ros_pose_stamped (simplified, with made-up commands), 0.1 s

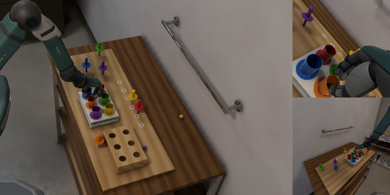R 478 248 928, 0 0 -100, 88 48 0, 22, tips 15 28 125, 24 65 125, 6 64 125. Base. Camera 488 -1052 2302, 13 68 -72, 99 -7 10
pose: {position: {x: 0.4778, y: 0.2483, z: 0.9277}, orientation: {x: -0.510, y: -0.860, z: -0.002, w: 0.001}}
gripper: {position: 0.0220}
thumb: {thumb_x: 0.0154, thumb_y: 0.0277, thumb_z: 0.1247}
index: {index_x: 0.0239, index_y: 0.0650, index_z: 0.1248}
middle: {middle_x: 0.0063, middle_y: 0.0645, middle_z: 0.1251}
base: {forward: 0.0000, left: 0.0000, turn_left: 0.000}

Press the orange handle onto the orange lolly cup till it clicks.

pose: {position: {x: 0.4802, y: 0.2338, z: 0.9414}, orientation: {x: -0.521, y: -0.853, z: -0.002, w: 0.001}}
gripper: {position: 0.0302}
thumb: {thumb_x: 0.0154, thumb_y: 0.0234, thumb_z: 0.1246}
index: {index_x: 0.0239, index_y: 0.0688, index_z: 0.1249}
middle: {middle_x: 0.0063, middle_y: 0.0693, middle_z: 0.1252}
